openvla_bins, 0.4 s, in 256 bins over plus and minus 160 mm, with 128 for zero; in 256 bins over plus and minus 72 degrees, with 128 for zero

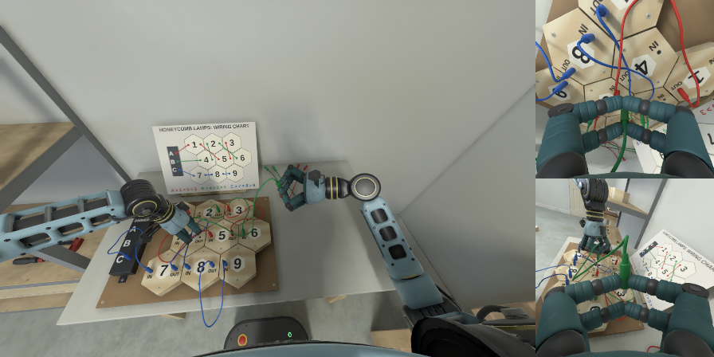R 27 30 514, -94 4 34, 11 -91 40, 5, tips 19 -10 108, 19 11 108, -19 5 107, -19 -5 107. L -248 165 582, 16 54 82, -72 -51 48, 0, tips 19 3 110, 19 -7 110, -19 -9 108, -19 8 108. Base. Head -5 48. Camera 672, 0 -67 -74

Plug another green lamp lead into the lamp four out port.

118 159 163 128 128 128 0 128 128 128 128 128 128 128 128 128 128 128 128 125 137 138 129 125 125 0 128 128 128 128 128 128 128 128 128 128 128 128 128 128 128 128 128
